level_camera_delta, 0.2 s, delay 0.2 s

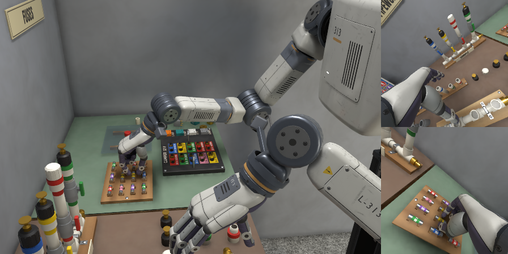R -171 592 866, 0 100 0, -99 0 -11, 5, tips 15 32 124, 15 61 125, 6 44 74, -10 40 66, -22 40 59. L 38 426 416, 0 100 0, 99 0 12, 96, tips 15 12 123, 21 -106 124, 4 -106 125, -13 -107 122, -28 -104 102. Base. Camera 629, 0 46 89, 100 0 0

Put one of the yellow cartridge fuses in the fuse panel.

R500510500500500500495t500505500i500495500m500500500r500500500l500500500 L500500500 B500500500
